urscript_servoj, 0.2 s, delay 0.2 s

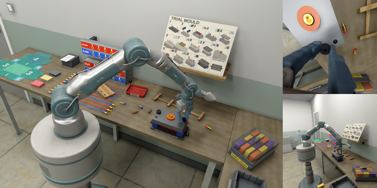R joints 34 52 82 1 41 82, 580 -372 120, 8 -3 -100, 88 -47 8, 27. Torso joints 307. Camera -377 -811 1059, 62 51 -60, 65 -76 2
servoj([0.6021, 0.9043, 1.4372, 0.0251, 0.7142, 1.4375])
rq_move(179)
set_torso([0.307])

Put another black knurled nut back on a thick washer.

servoj([0.5917, 0.9020, 1.4411, -0.0867, 0.7263, 2.4143])
rq_move(207)
